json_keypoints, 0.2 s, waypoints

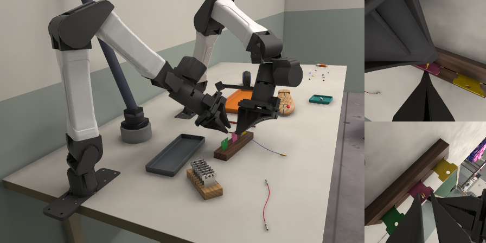R 296 43 56, 76 29 -58, 15 80 58, 15. L 333 44 54, -12 -43 -90, 13 89 -44, 0. Camera 589 -733 409, -46 81 -37, 88 47 -7
{"right": {"points": [204.4, 8.8, 125.8, 292.9, 28.9, 45.4, 298.2, 57.2, 66.0]}, "left": {"points": [347.0, 95.4, 161.0, 334.5, 52.7, 49.1, 332.0, 35.0, 58.0]}}

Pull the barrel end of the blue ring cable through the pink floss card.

{"right": {"points": [209.1, 9.3, 121.2, 297.4, 29.3, 40.5, 302.7, 57.6, 61.1]}, "left": {"points": [347.2, 95.4, 161.0, 334.5, 52.8, 49.1, 332.0, 35.0, 58.0]}}
